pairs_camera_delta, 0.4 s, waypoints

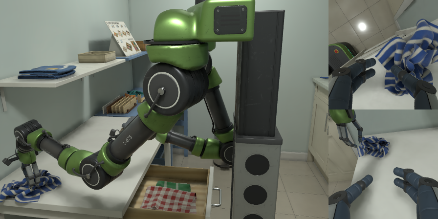R -260 209 1183, -81 48 33, 22 -27 94, 40, tips 0 -29 146, 12 28 147, -12 28 147. L -524 283 1129, 3 96 28, -71 -18 68, 30, tips 0 24 146, 12 -23 147, -12 -23 147. Base. Camera 1451, -3 -96 -28

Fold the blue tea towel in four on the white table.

R: grip=+1 thumb thumb_x=+0 thumb_y=+0 thumb_z=+0 index index_x=+0 index_y=+0 index_z=+0 middle middle_x=+0 middle_y=+0 middle_z=+0 | L: position x=-17 y=-26 z=+8 rotation rx=-0.1 ry=-1.5 rz=-0.6 grip=-1 thumb thumb_x=+0 thumb_y=-1 thumb_z=+0 index index_x=+0 index_y=+0 index_z=+0 middle middle_x=+0 middle_y=+0 middle_z=+0 | base forward=+0 left=+0 turn_left=+0.0
